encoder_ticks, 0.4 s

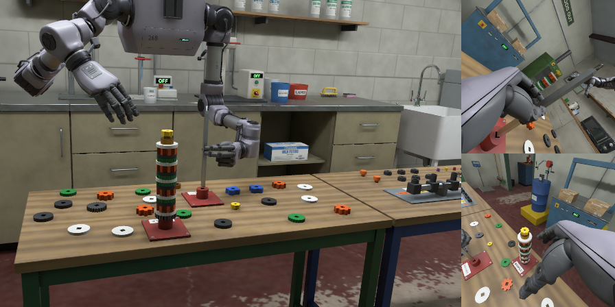R joints 13 45 115 72 -83 16, 483 -317 323, -18 41 -89, 95 31 -5, 96, tips 15 -12 123, 26 105 124, 5 106 125, -16 106 122, -40 102 103. L joints -8 -1 95 93 -63 -5, 392 3 172, -17 -98 3, -98 17 -3, 7, tips 15 -35 124, 21 -57 125, 5 -57 125, -12 -43 55, -28 -39 51. Torso joints 622. Base. Camera 1566 -651 493, -82 52 -24, 52 85 6
2200,2556,3362,2867,1106,2235,96,15,-12,123,26,105,124,5,106,125,-16,106,122,-40,102,103,1955,2037,3125,3111,1327,1989,7,15,-35,124,21,-57,125,5,-57,125,-12,-43,55,-28,-39,51,622,0,0,2048

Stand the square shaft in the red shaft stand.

2200,2555,3362,2867,1105,2235,96,15,-12,123,26,105,124,5,106,125,-16,106,122,-40,102,103,1963,2035,3103,3116,1326,1974,0,18,-55,116,20,-47,120,5,-47,120,-12,-43,55,-27,-39,51,622,0,0,2048
